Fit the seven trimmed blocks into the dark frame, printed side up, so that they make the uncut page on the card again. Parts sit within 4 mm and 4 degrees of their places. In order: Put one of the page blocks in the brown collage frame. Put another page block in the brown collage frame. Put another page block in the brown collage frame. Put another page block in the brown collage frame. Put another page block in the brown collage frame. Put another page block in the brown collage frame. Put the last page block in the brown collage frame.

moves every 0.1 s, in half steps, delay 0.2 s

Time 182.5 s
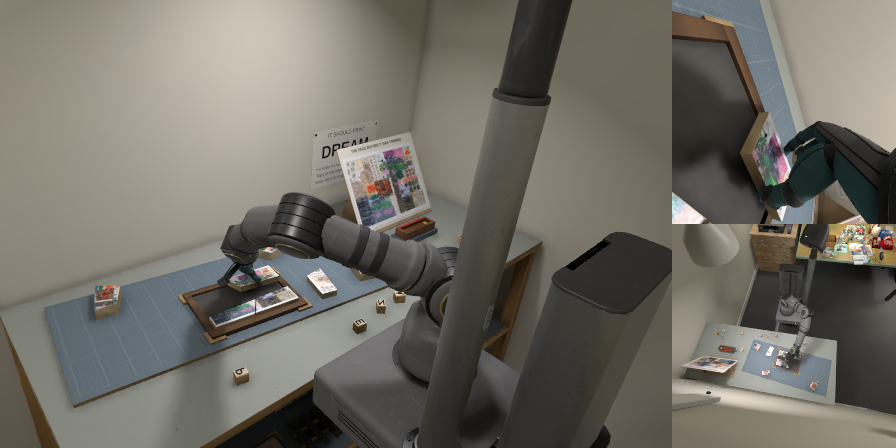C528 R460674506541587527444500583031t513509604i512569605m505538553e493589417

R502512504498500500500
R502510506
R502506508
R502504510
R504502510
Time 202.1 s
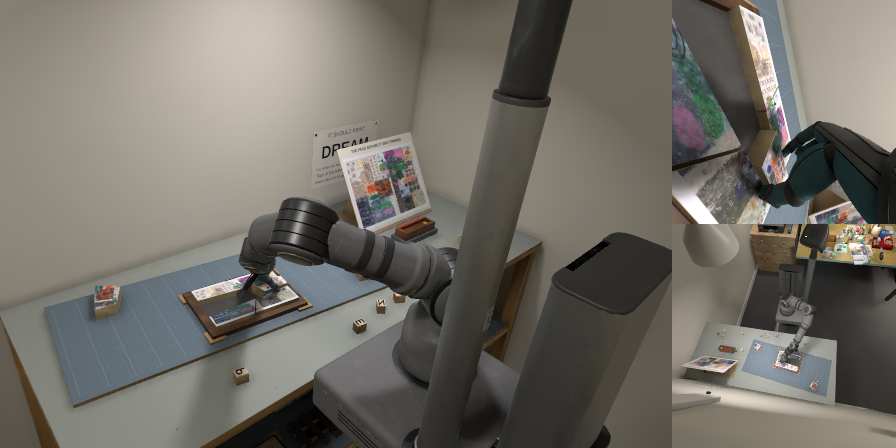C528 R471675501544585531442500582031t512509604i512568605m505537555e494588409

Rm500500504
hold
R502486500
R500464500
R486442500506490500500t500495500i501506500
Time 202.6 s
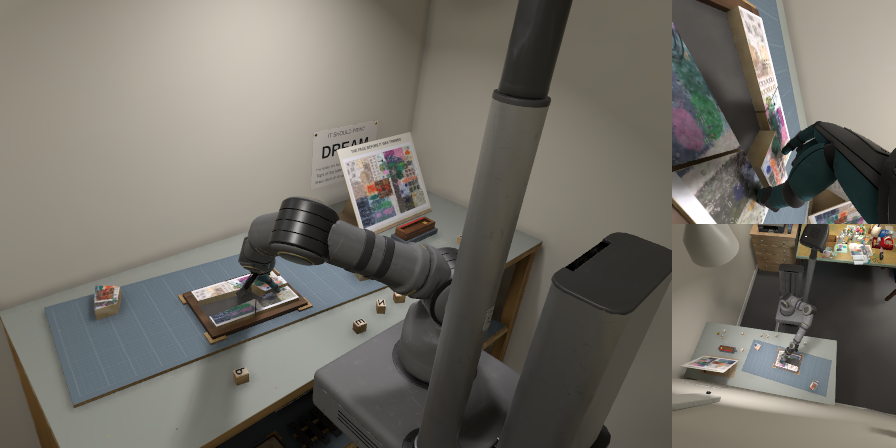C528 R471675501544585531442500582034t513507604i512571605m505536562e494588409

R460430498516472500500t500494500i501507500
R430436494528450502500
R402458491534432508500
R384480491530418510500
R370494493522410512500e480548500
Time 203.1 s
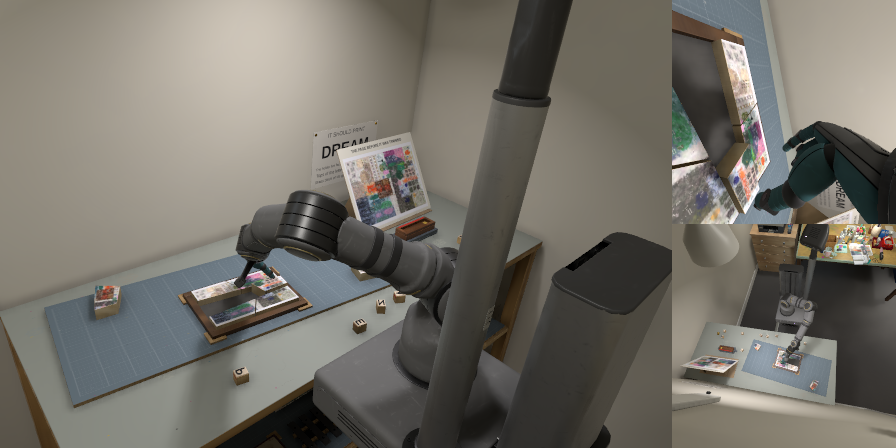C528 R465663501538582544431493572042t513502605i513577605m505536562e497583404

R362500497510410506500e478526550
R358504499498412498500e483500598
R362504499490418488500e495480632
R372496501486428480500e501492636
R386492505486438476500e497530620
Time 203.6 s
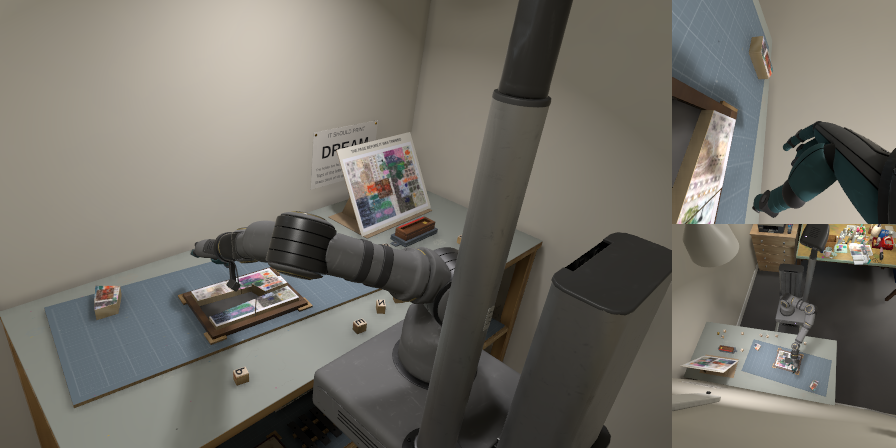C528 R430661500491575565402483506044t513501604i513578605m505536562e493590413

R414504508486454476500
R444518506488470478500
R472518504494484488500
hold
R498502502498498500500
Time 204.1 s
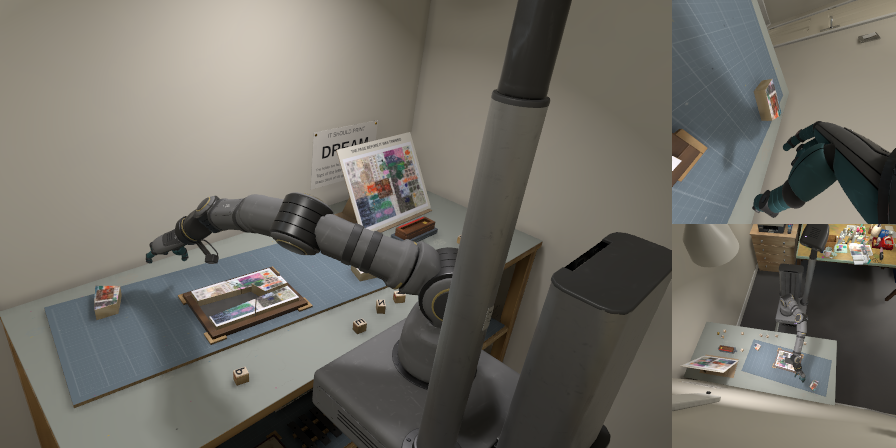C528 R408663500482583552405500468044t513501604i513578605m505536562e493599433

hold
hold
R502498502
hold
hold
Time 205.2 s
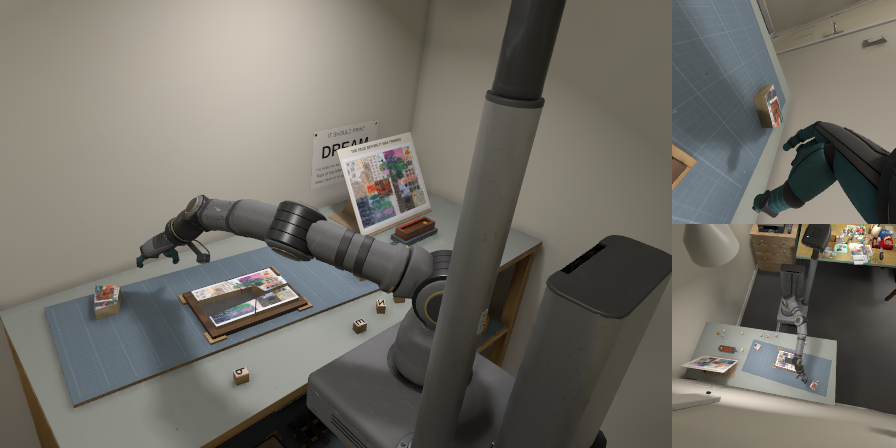C528 R401663494482584551406500467044t513501604i513578605m505536562e484600426

B500549501
B500538500
B500523500
hold
hold
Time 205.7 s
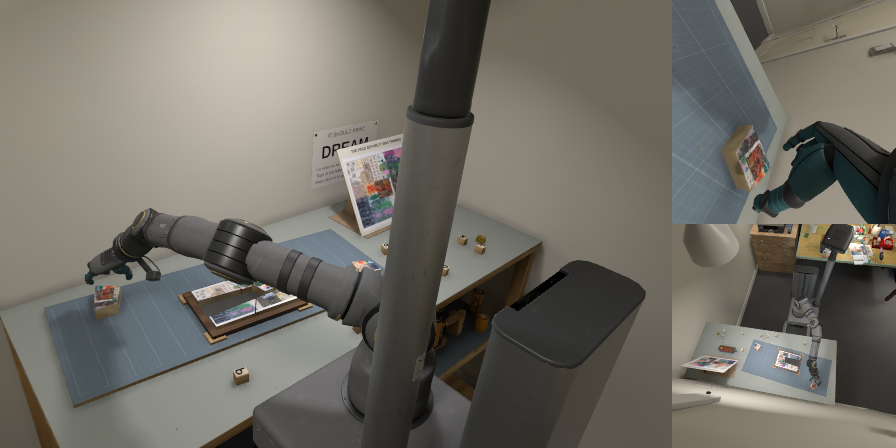C528 R383664478482584551406500467044t513501604i513578605m505536562e469600412

hold
hold
hold
hold
hold
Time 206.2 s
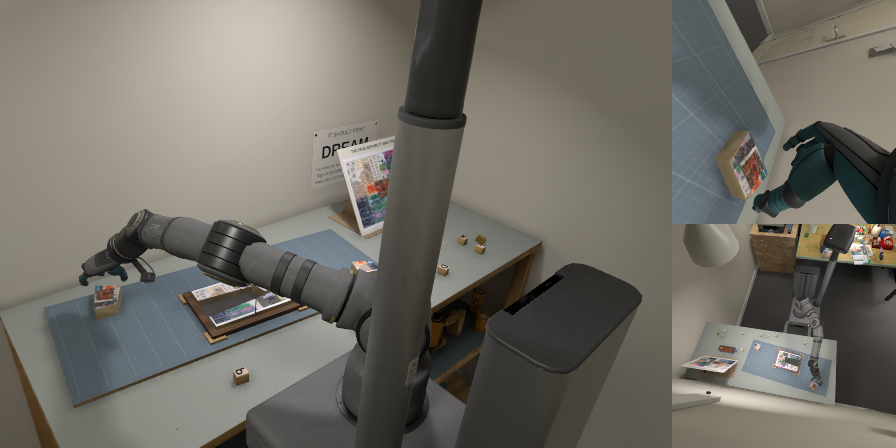C528 R382663477482584551406500467044t513501604i513578605m505536562e467600411

R498518504
R494538506
R492554510
R492552512t500503500i500496500
R494544512t500508500i500491500
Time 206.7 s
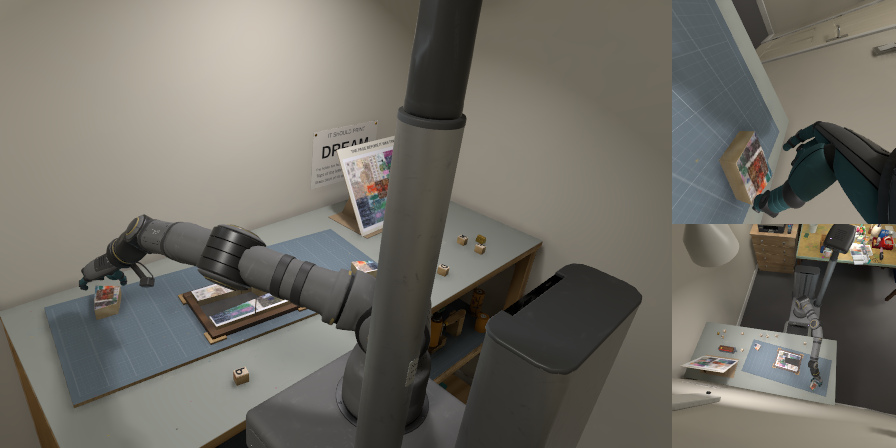C528 R381669478482584551406500467044t513501604i513578605m505536562e467605413

R498532510t500504500i500495500
R500518504t501517499i501483499m500500498
Rt500502500i500496500m500501500
Rt500499500m500500501
Rt500512499i500487498m500500499
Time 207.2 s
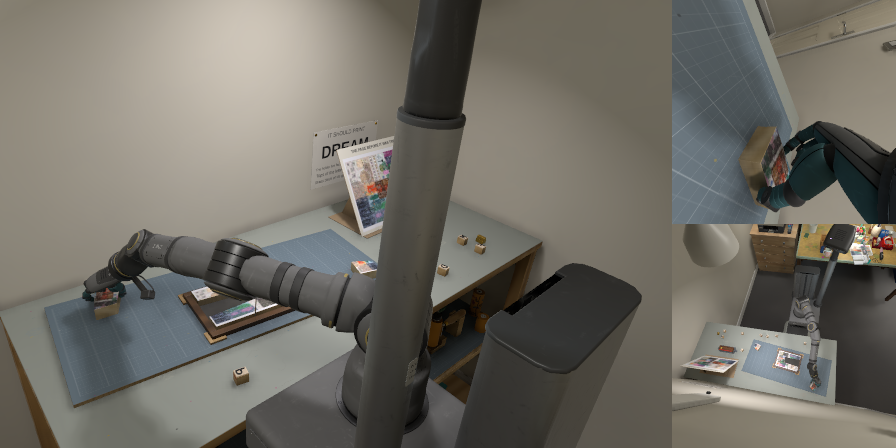C528 R380676479482584551406500467031t513508604i513568605m505537561e468611417

Rt502526496i502475495m500500497
Rt502532493i503471492m500500497
Rt502526495i503476494m500500497
Rt501523496i502478495m500500497
Rt501518497i501482497
Rt501513498i501487498m500500497
Rt501510499i501490499
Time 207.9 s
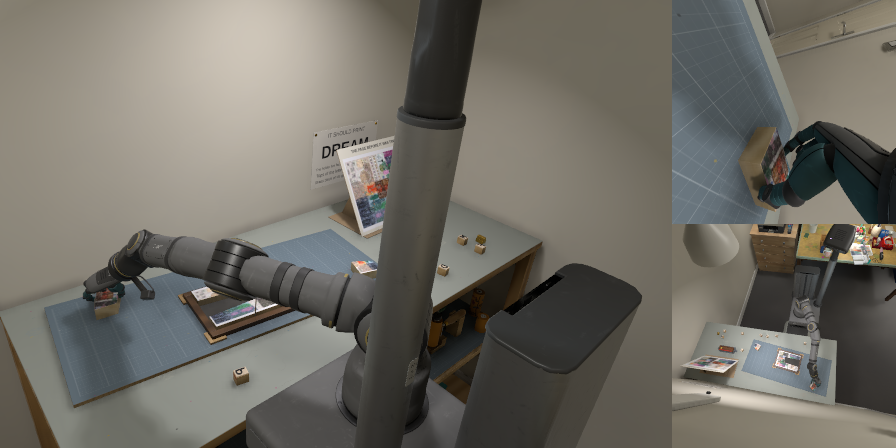C528 R380676479482584551406500467029t513509605i513566605m505537557e468611417

R502496502t500506500i500493500m500500498
R504476502500498500500t500505500i500495500m500501499
R514452502500494500500m500501500
R546436500500476500500t500509499i500492499
R582440498500454500500t501512499i501490499
R616464495500432500500t500512499i501489498m500500499
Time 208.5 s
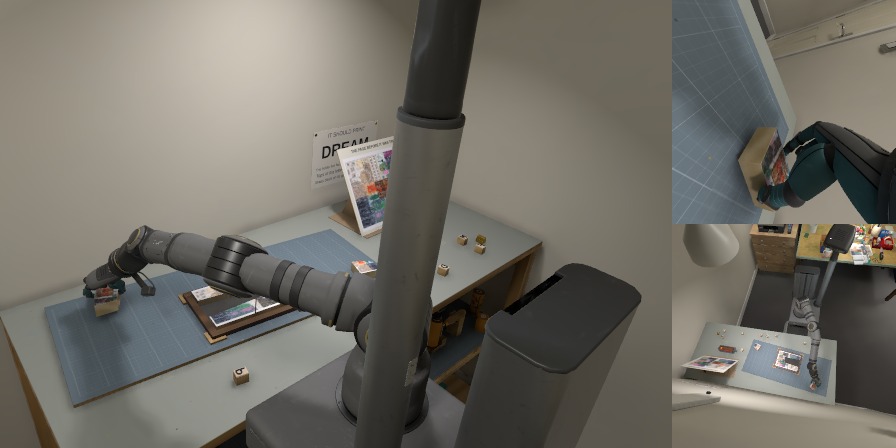C528 R381671479481584551407500464031t513508605i513567606m505537555e468604415

R630492493498424500500t500511499m500500498
R616524495498432500500i501490499
R588544496498448500500
R552554498498470500500
R526550500498486500500
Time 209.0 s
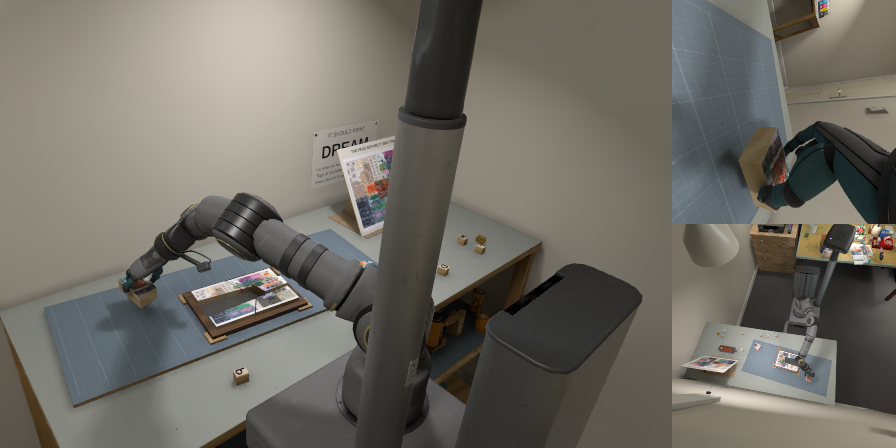C528 R405668478459584536435500424031t513509604i513567605m505538553e473593421

R508534500t500509500
R502518500
R502506502
hold
Rt501514498i501487498
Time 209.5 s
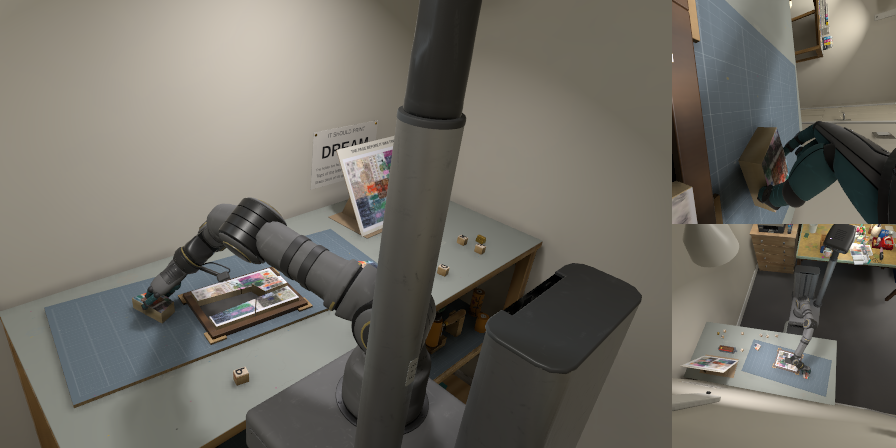C528 R409676477455584531442500418031t513509605i513567605m505538553e473597424

Rt501516498i501486498
Ri501485498
Rt501510499i501489499
Rt500503500i500496500
Rt500499500i500501500
Rt500499500i500501500
Rt500498500i500502500
Rt500498500i500502500
Rt500494500i500507500m500500501
Ri500507500m500499505
Rt500496500m500500505
Rm500500505
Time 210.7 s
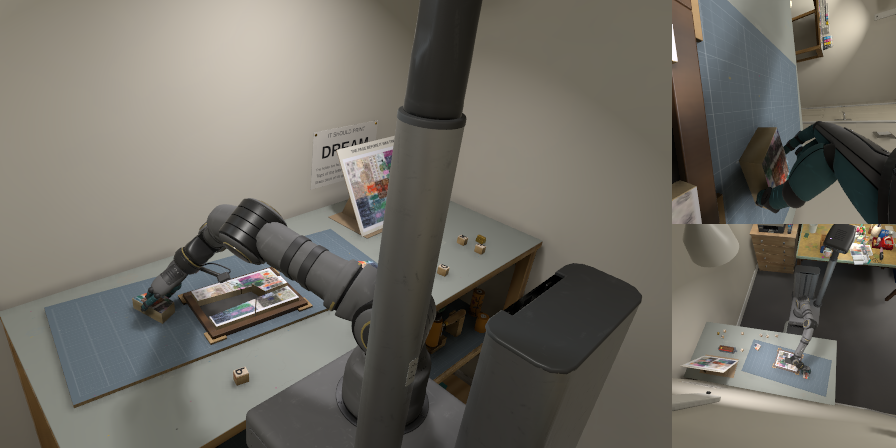C528 R410676477456584531442500418040t512503605i513574606m505537554e473598424

Rm500500505
hold
R502494500t500501500m500500503
R502474500498502502500
R502452500496510506500t500499500i500502500m500500501
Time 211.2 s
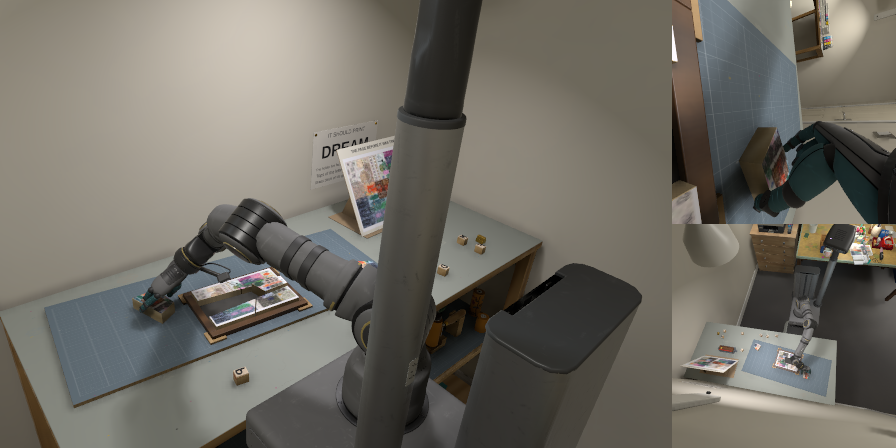C528 R410676477456584531442500418042t512501605i513576606m505537561e473597424

R502446500488528516500e504456480
R504454498480546526500
R504468498474558534500
R504478498468564538500
R504486498464568540500
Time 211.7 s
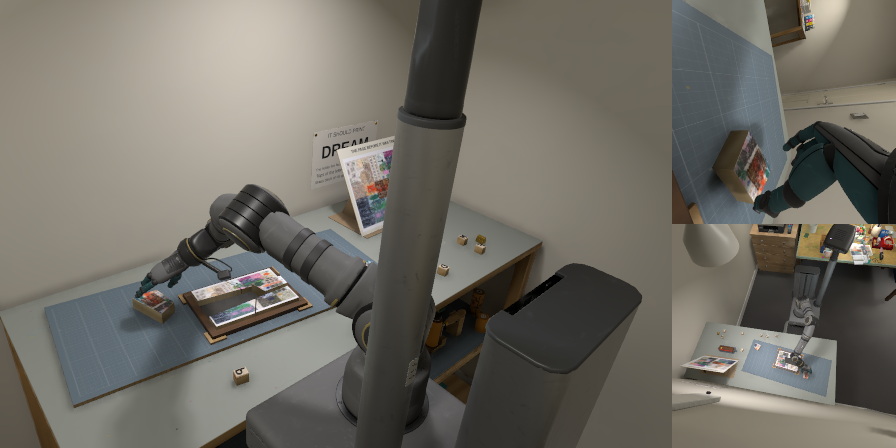C528 R410666477452581534425482436044t512501605i513578606m505537562e475588421

R506492500460570540500
R506494500458572540500
R506496500454572542500
R506498498452574542500e498492484
R506500498450576542500
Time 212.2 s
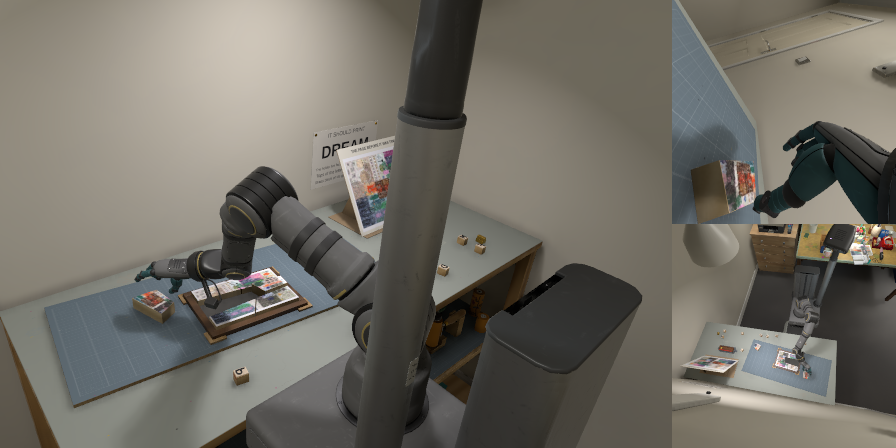C528 R411664477447576537417444494044t512501605i513578606m505537562e478581419

R504500498448576540500
R504498500446576538500
R504498500444578536500
R504498500444578534500
R502498500442578530500
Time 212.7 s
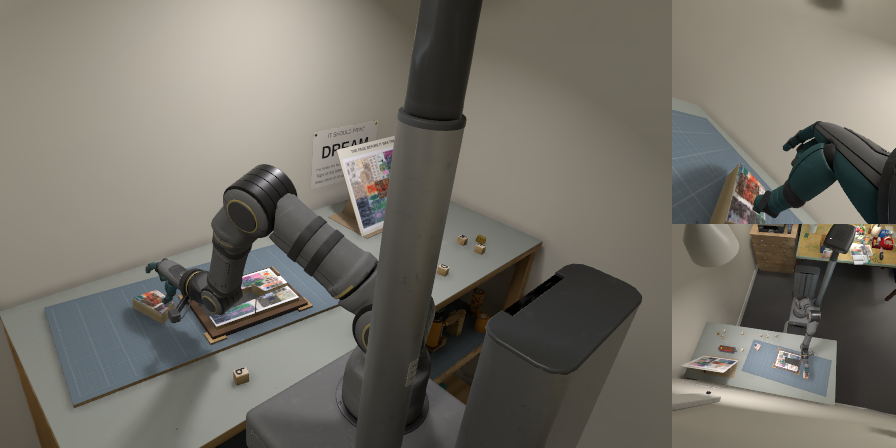C528 R412664476446575538449435556044t512501605i513578606m505537562e477580416

R502496502442578528500
R500496500442580526500
R502496500444580524500
R500498498446578520500
R500498500450572516500
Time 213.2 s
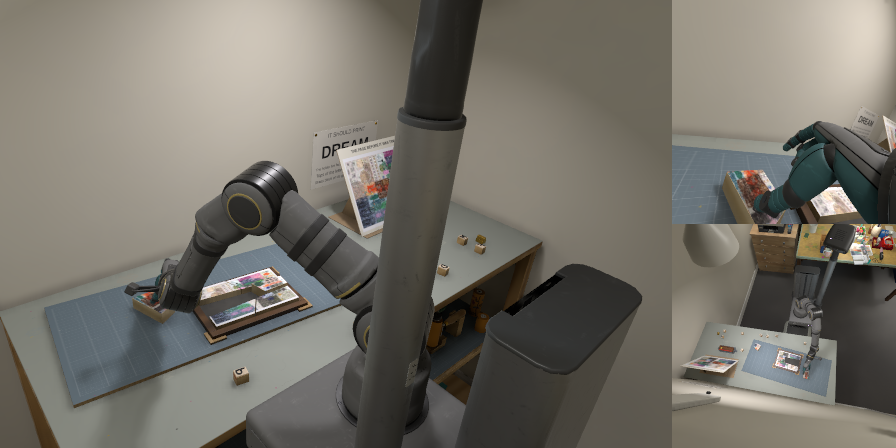C528 R413664476451580535518470594044t512501605i513578606m505537562e478576412

R500500500458560510500
R502500500470544506500
R502500500482524504500
hold
R502500502498502500500
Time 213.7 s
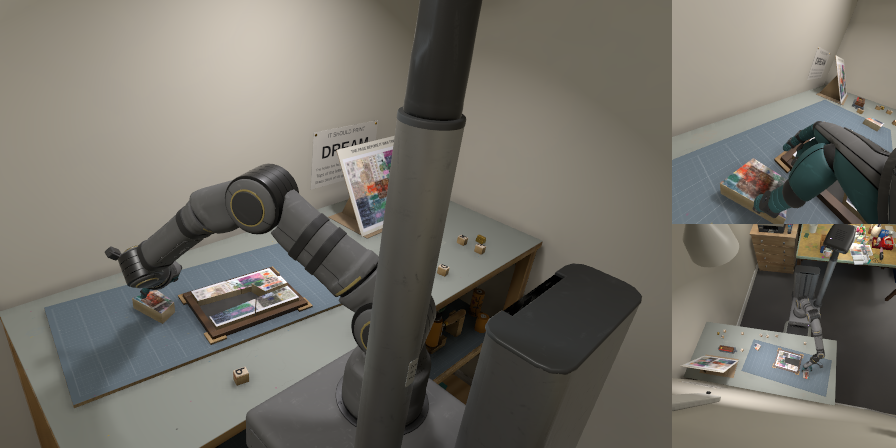C528 R413664475458586530556498583044t512501605i513578606m505537562e478579416

R502500502
hold
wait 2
R496518504
R490536508
R484550510500498500500
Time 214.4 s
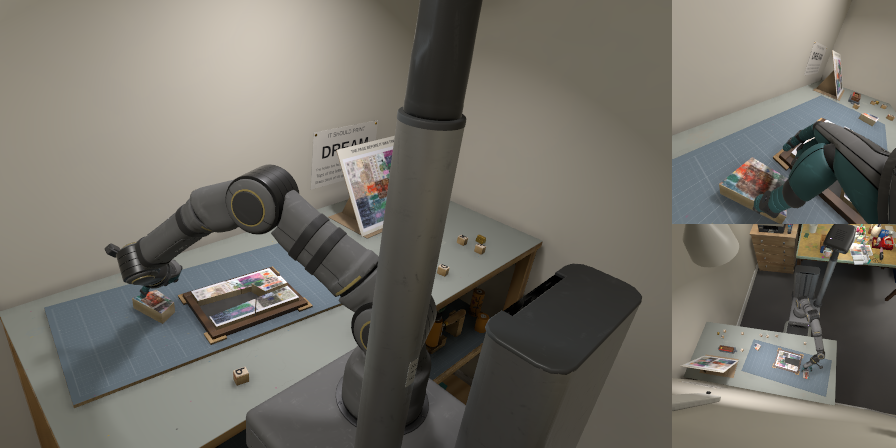C528 R412665476458586530558500582044t512501605i513578606m505537562e478580417

R484550510t501502500i500499500
R490542508t501508500i500493500
R496530506t500511500i500489500
R498516504t500503500i500498500
Rt501515499i501486499m500500498
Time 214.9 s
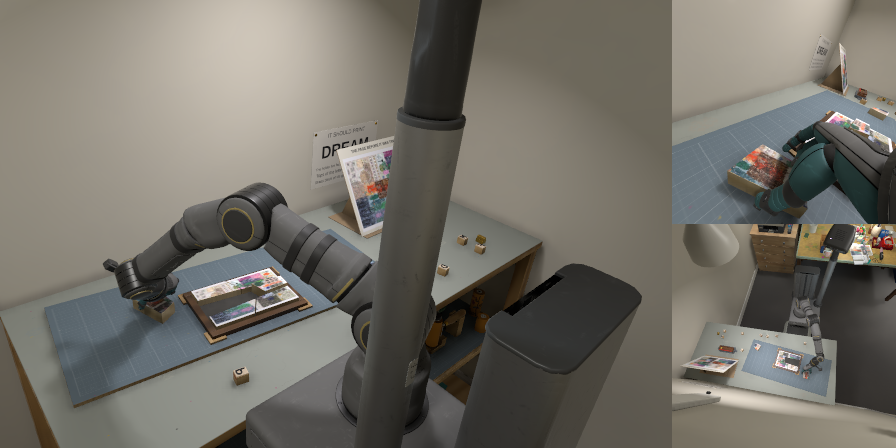C528 R409675477458586529557500582035t513506605i513572606m505537562e474589419

Rt500502500i500496500m500499500
Rt501517498i501481497m500500498
Rt502531492i503468491m500500497
Rt503534490i504466489m500500497
Rt502532492i504469491m500500497
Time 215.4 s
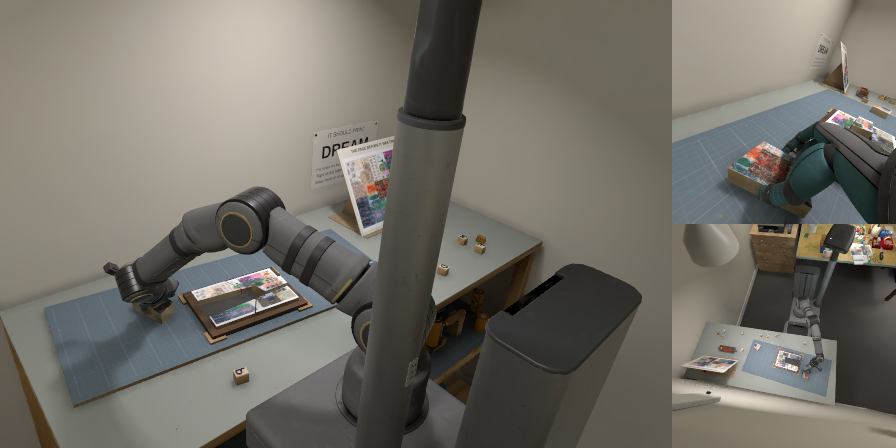C528 R409676478458586529557500582029t513510605i513568606m505536561e474590419

Rt501524495i503475494m500500497
Rt501517497i501481497
Rt501513498i501486498m500500497
Rt501510499i501489499
R502496500t501506499i501493499m500500498
R504476502500500502500t500505500i500495500m500501499
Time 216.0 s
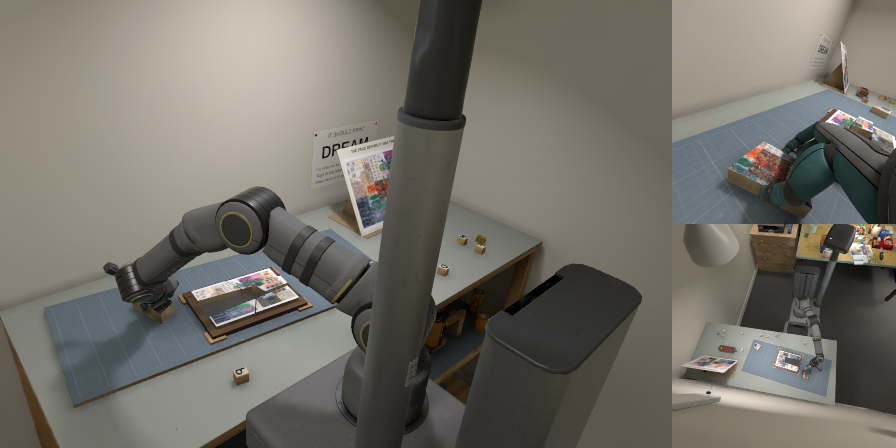C528 R409676478458586529557500582029t513510604i513568605m505537555e474590419

R510452502502500504500t500505500m500501501
R536438508508496510500t500509499i501492499m500500501
R566438514512488518500t500513499i501487499
R584456520512476518500t501517498i502484498m500500499
R586476522508466516500m500501498e540432472
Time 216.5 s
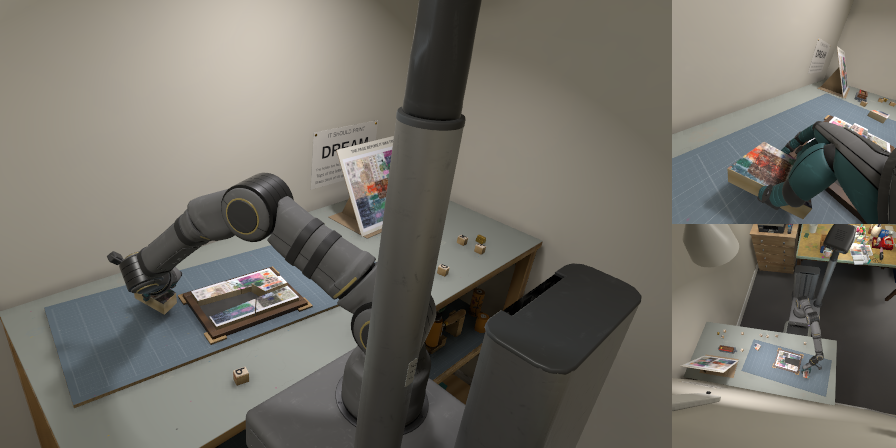C528 R414667479452582532555500584030t512509604i513568605m505537555e479579417

R584494522504462510500t501514498i501486498e538450486
R584500520502458506500t501512499i501488498e550460518
R580502520500450502500t501511499i501489499m500500499e578464560
R574500520498440498500t501510499i501490499e600470585
R566498520498434496500t501509499i501491499
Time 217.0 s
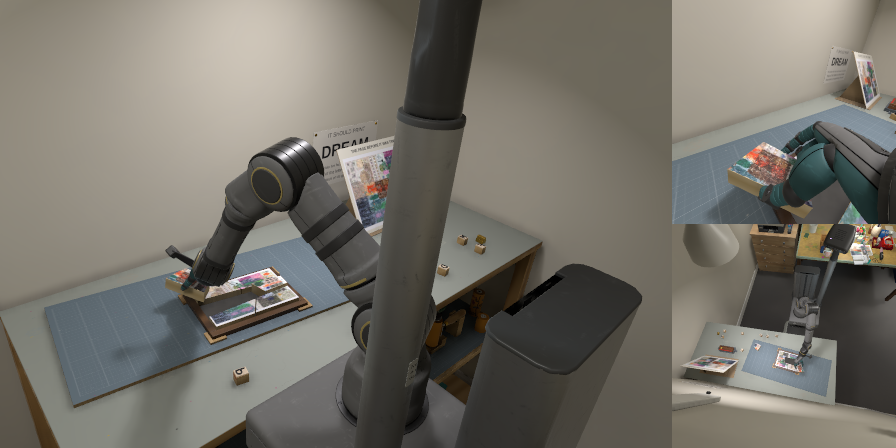C528 R433664483438577518527499596030t512510604i513568605m505538553e490566418

R560496520498430492500t501510499i500489499
R556498518500428490500t501512499
R548496518502434488500i501489499
R538498516504446490500t501511499
R528500512504454492500t501510499i501490499
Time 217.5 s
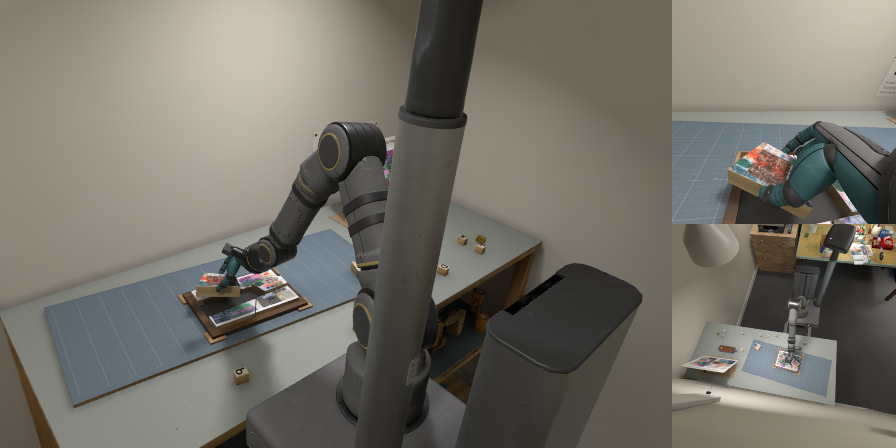C528 R447665486444581484475501597030t512510604i512568606m505538553e516565436

R522508508502458492500t501511499i501489499
R520508512504462494500t501512499e686642573
R520498524508470496500e674666555
R516490522508480500500
R508494512
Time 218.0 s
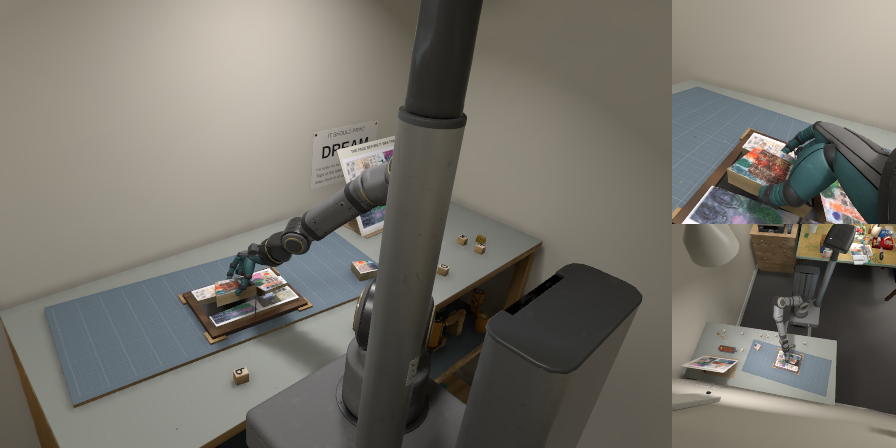C528 R453667487458586470446502584030t512510604i513568606m505538553e548586450

hold
R498500500500498502500
R500500500
hold
hold
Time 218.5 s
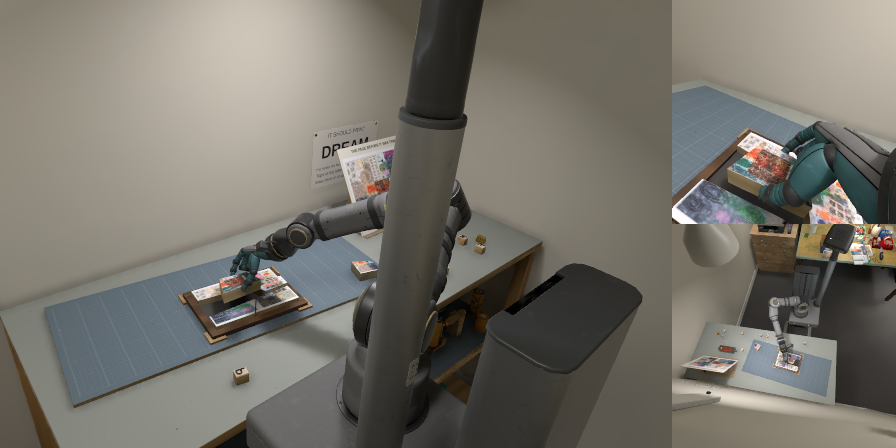C528 R455667488459586470441500581030t513510604i513568606m505538553e555594451

hold
hold
hold
R498500498
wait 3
R502506500500500502500
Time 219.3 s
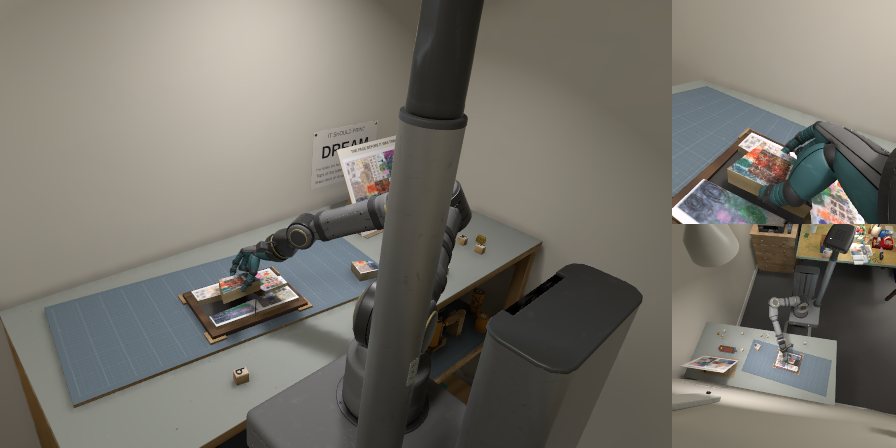C528 R454667488459586470441500581030t513510604i513568606m505538553e554594451

R502512502498502504500
R502514502
R502514502
R500516500500500502500
R500520500
R504526502
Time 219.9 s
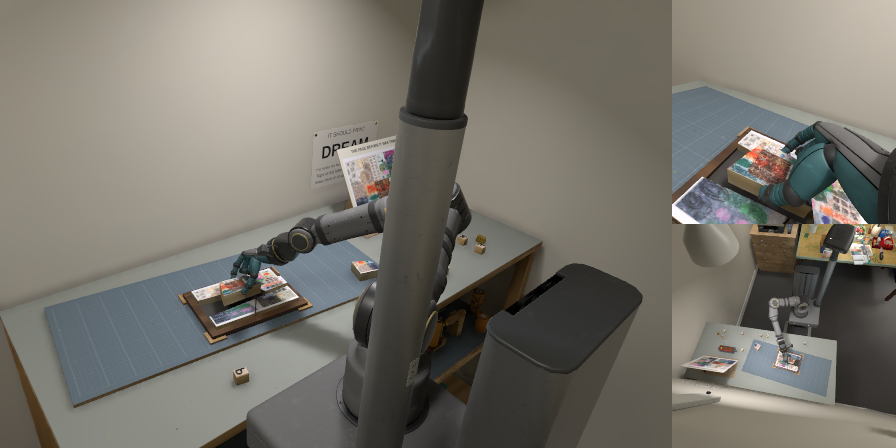C528 R455669488457585470442500581030t513510604i513568606m505538553e555596451

R508530506
R510522508
R510512508
R508504504
R504502502
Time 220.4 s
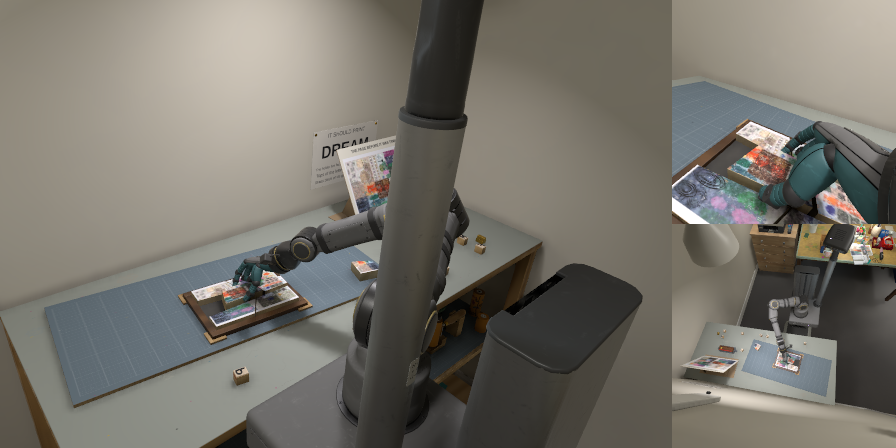C528 R456675489456585470442499581030t513510604i513568606m505538553e555599452

hold
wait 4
Rt500506500i500494500
Rt500499500i500499500
Ri500501500
Rt500498500i500501500
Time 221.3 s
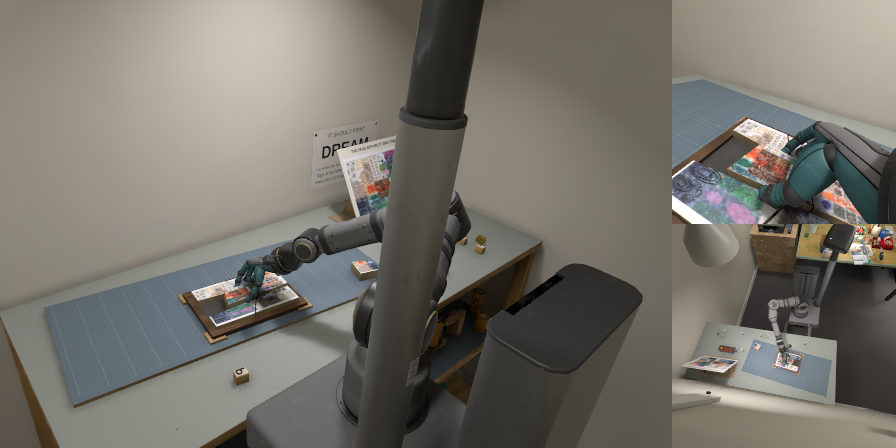C528 R457675489456585470442499581033t513508604i513570606m505538553e556600452

Rt500498500i500502500
Rt500497500i500503500
Rt500494500i500507500m500499504
Ri500506500m500500505
Rm500500505
Rm500500505
Rm500499504
Rm500499504
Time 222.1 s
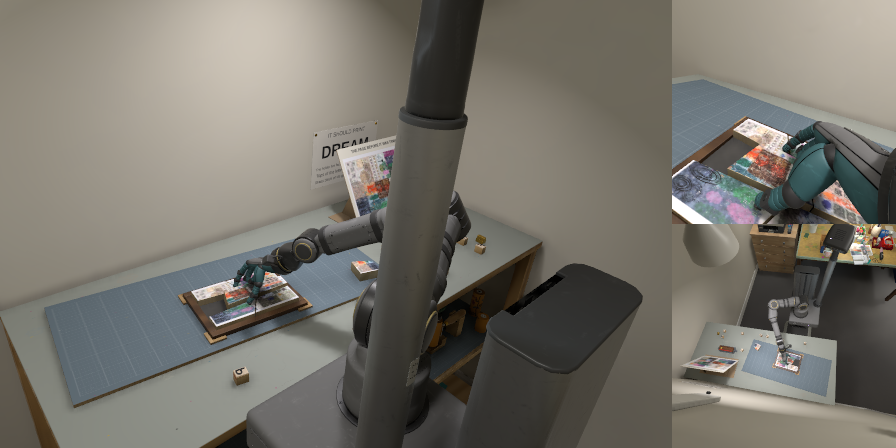C528 R457675489456585470442499581042t513502605i513577606m505537557e555600452

R500486500
R502462502502500500500
R520442508512502508500t500494500i500506500
R550432518526506522500
R580446524544508532500
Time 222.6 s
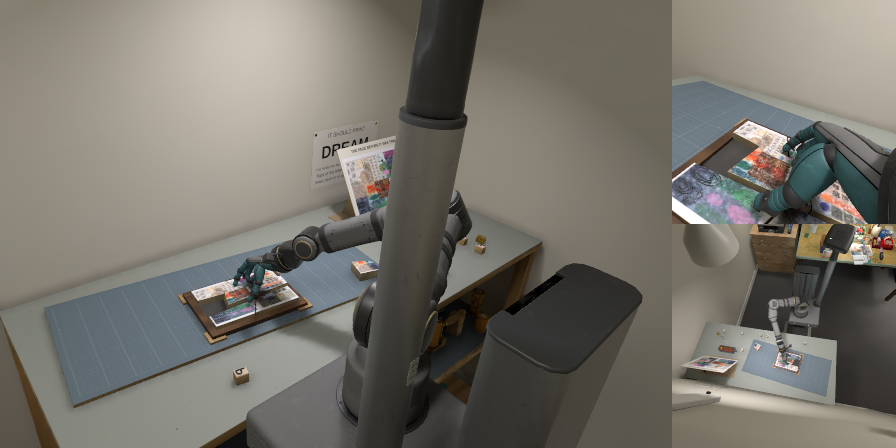C528 R457673489456585470442499581042t513501604i513577606m505536562e556598451

R602466533562506530500
R614482543578504520500
R626494551588498504500
R630500553592490484500
R630502553590480464500
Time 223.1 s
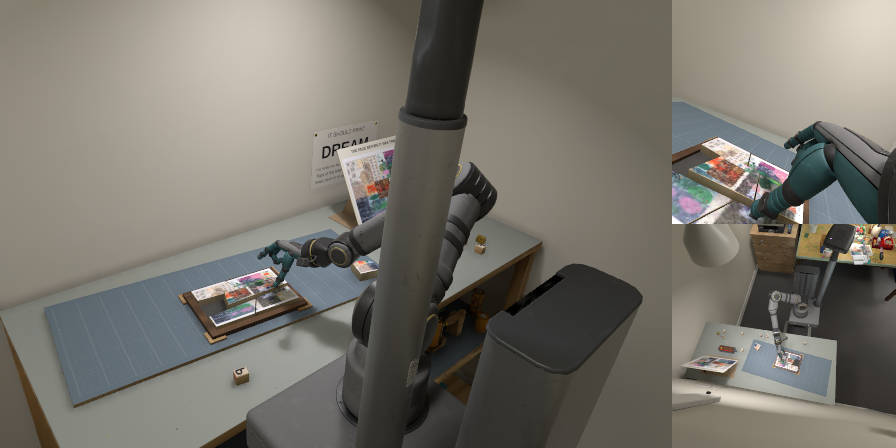C528 R474662497440580503449459575051t513495604i513583606m505536562e561583442

R626502553580470448500
R622500555566460438500
R618500555552450430500
R614500555538442428500
R610500555528436428500
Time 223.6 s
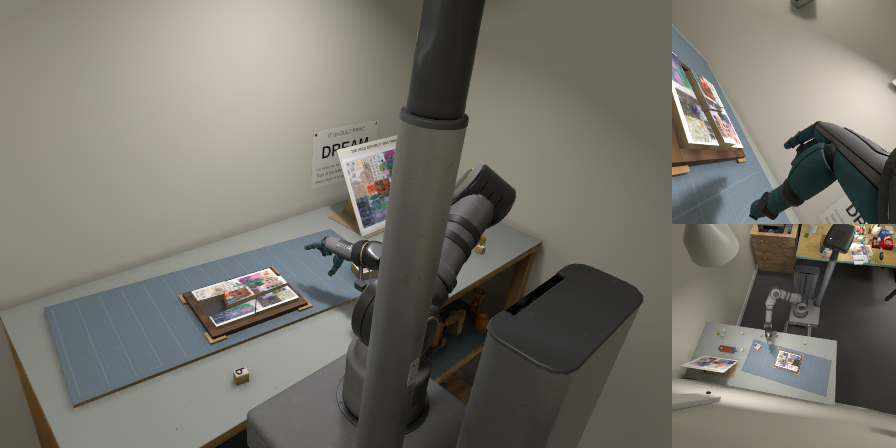C528 R507662511458577548420444521051t513495604i513583606m505536562e564580438

R604500553518430432500
R592504546510432440500
R568514532502446454500
R542520520500464470500
R518516510
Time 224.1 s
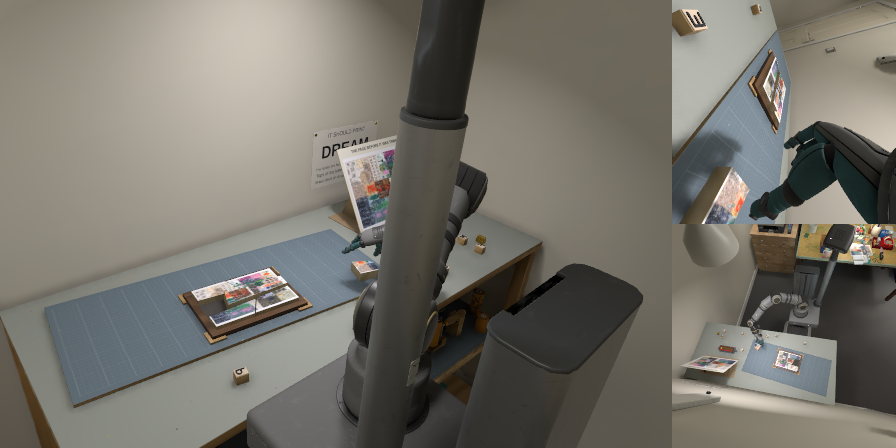C528 R531662523475585547406491466051t513495604i513583606m505536562e555585447

hold
hold
hold
hold
hold
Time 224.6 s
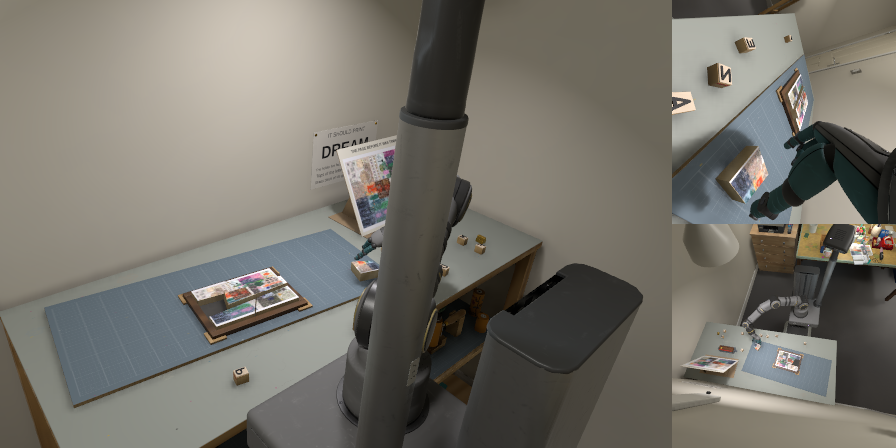C528 R535665525478587544410500456051t513495604i513583606m505536562e553589449

hold
R494518508
R490536514e484532520
R488550520
R488550520t500503500i500499500
R492542514t500509500i500494500
R496532508t500511500i500490500
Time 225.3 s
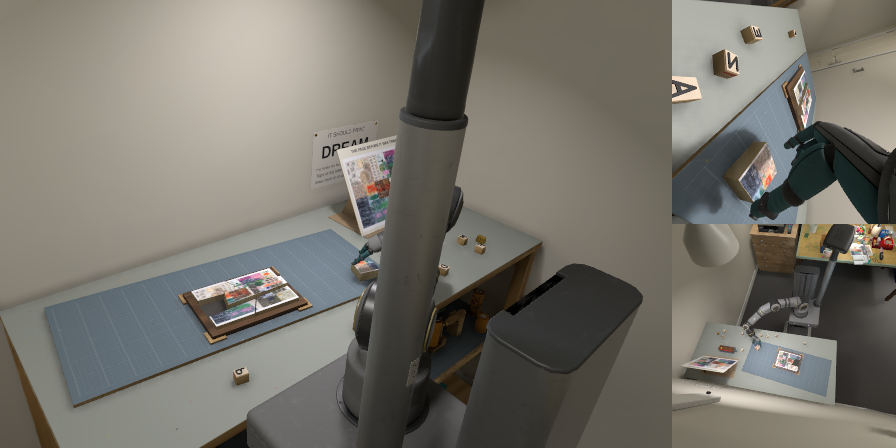C528 R533672528478587544410500456051t513496605i513582606m505536562e551596453

R498518502t500504500i500491499
Rt500504500i500498499
Rt500507500i500497500
Rt501524498i501482500m500500498
Rt503535493i503467495m500500497
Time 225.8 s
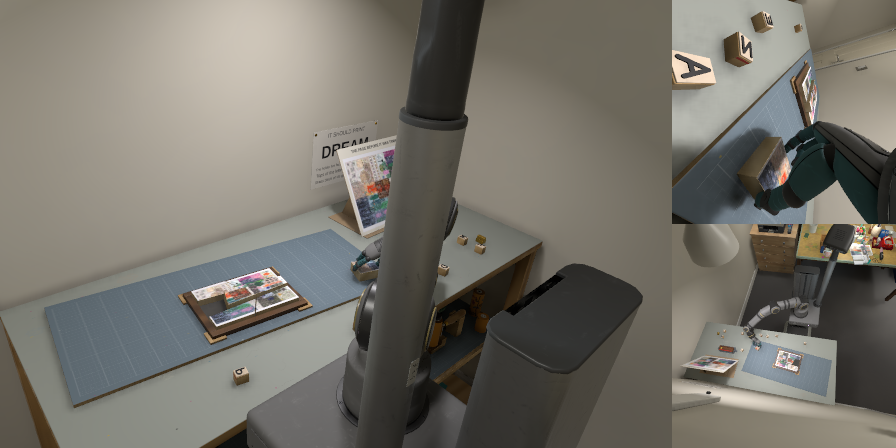C528 R533677529478587544410500456038t513505605i513575605m505536562e550599454

Rt502532494
Rt502532493m500500497
Rt502529494i503470495m500500497
Rt502527495i502472496
Rt502524496i502475497m500500497
Rt501520497i501479498
R498496500t501514498i501485499m500500497
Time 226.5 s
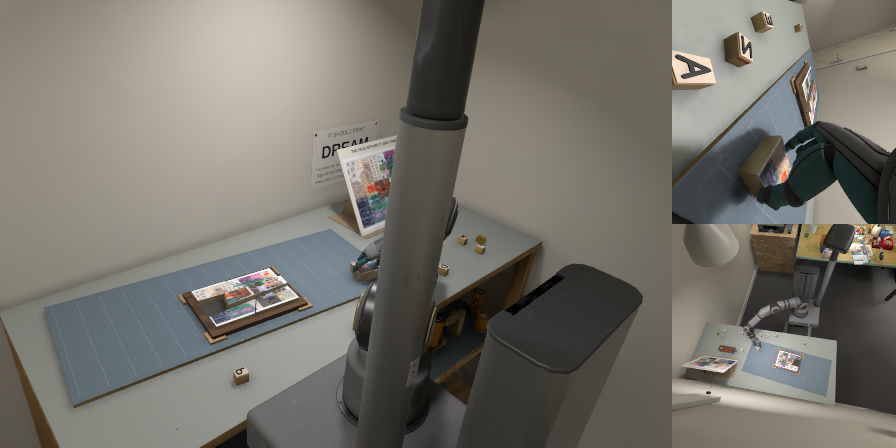C528 R533677529478587544410500456035t513508605i513574606m505536556e550599454

R498478500t501512499i501487500
R492454498500500498500t501511500i501489500m500501498
R472436486502502494500
R446432472504504490500t500515499i500486499
R412448454504510486500t501521497i501479498
R386470439504516484500t501527495i502474496e452390450
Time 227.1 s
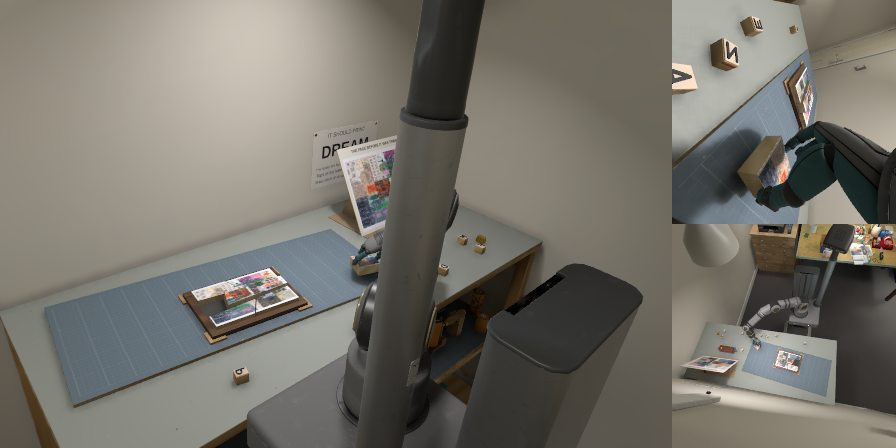C528 R531670528479587545410501456036t513507605i513574606m505537553e549593452

R372488429502522484500t501526496i502475497e448404446
R366496423502528486500t501523497i502477498
R364500423500536488500t501520497i502480498
R364500423498544492500t500518498i501482499
R364500425498550496500t501517498i501484499
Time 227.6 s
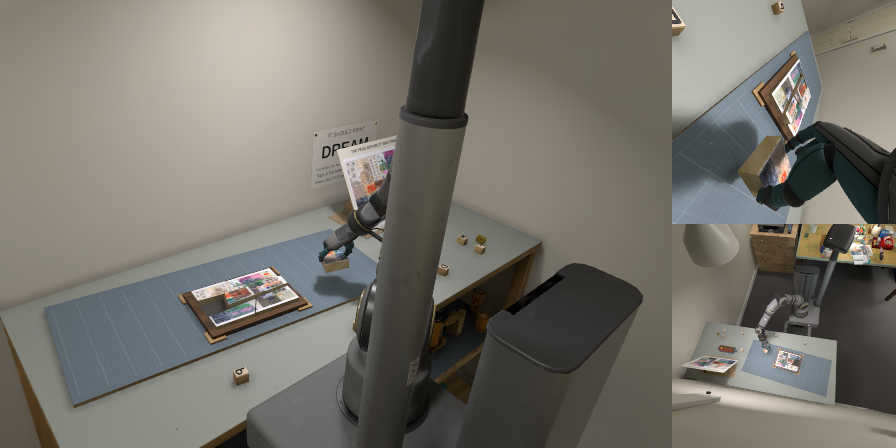C528 R504663513498587550405514472035t513507605i513574606m505537553e535566439

R366500427500556500500t501515498i501485499
R366500429500564504500t501515499
R368500427502570506500t501514499i501486500e488512514
R368498429504578508500
R366496431510582512500t500514499i500487500
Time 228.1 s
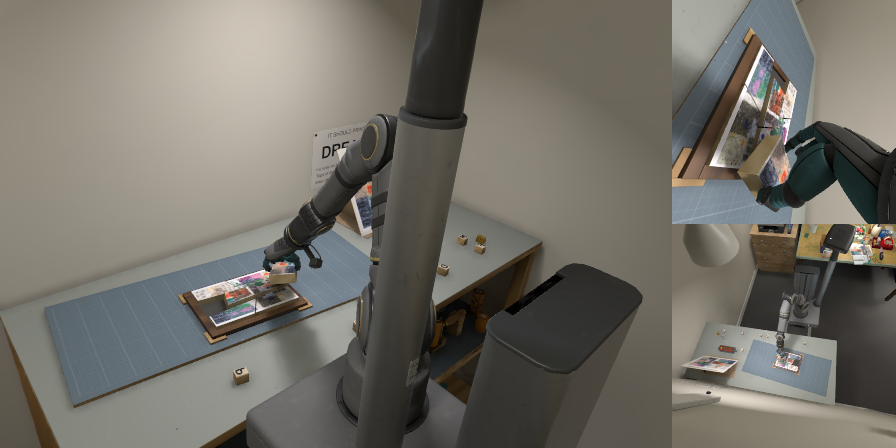C528 R474664496520587545402515515036t513507604i513574606m505537553e526562434

R372498435512584514500t500515499i500484499
R386504441514582514500t501519498i501481498
R414512454512566510500t501520498i501479498
R444518470510544506500i501481499
R472514488506522502500t501518498i501483499
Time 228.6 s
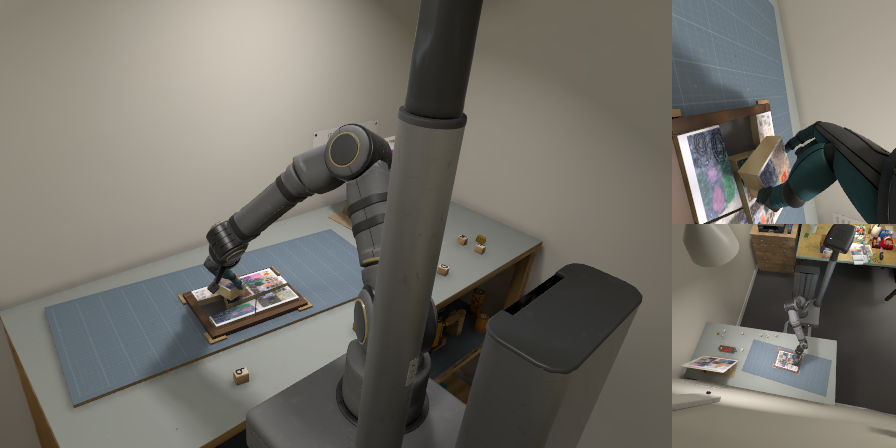C528 R446664480537588531430504572036t513507604i513573606m505537553e506572439

Rt501517498i501484499
R500502502502502500500t501516498i501485499
Rt501515499
hold
Rt501514499i502486500
